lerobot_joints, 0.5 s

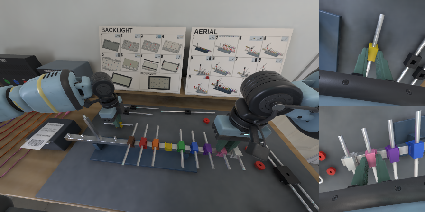R joints 131 47 -92 126 -78 91 -102, 394 -180 107, -3 1 -100, -1 100 1, 17. L joints 121 47 -94 104 90 -87 -32, 513 236 36, 1 0 -100, 100 3 1, 17. Torso joints 376. Base. Camera 208 8 435, 74 8 -67, 10 -99 0
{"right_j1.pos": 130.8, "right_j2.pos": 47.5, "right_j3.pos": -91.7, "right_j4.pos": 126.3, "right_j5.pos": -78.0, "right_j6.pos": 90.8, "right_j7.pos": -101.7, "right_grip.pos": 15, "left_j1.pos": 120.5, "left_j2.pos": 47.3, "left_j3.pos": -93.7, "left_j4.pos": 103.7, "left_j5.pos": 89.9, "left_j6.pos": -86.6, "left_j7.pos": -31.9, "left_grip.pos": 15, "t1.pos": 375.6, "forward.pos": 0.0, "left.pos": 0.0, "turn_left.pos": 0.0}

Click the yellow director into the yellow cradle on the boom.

{"right_j1.pos": 129.0, "right_j2.pos": 47.9, "right_j3.pos": -92.8, "right_j4.pos": 128.3, "right_j5.pos": -82.5, "right_j6.pos": 89.2, "right_j7.pos": -100.3, "right_grip.pos": 0, "left_j1.pos": 121.8, "left_j2.pos": 47.2, "left_j3.pos": -92.7, "left_j4.pos": 103.4, "left_j5.pos": 91.3, "left_j6.pos": -88.4, "left_j7.pos": -32.2, "left_grip.pos": 0, "t1.pos": 374.9, "forward.pos": 0.0, "left.pos": 0.0, "turn_left.pos": 0.0}
